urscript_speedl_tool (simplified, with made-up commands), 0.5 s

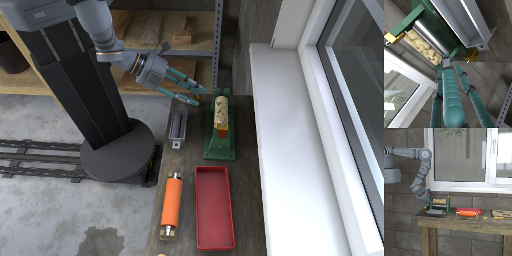R 4 599 560, 83 56 -7, -55 83 4, 43. Camera 702, -2 82 58, 100 2 0

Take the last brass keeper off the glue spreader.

speedl(in_tool([0.213, -0.116, 0.019, -0.01, -0.01, 0.01]), a=5)
rq_move(168)
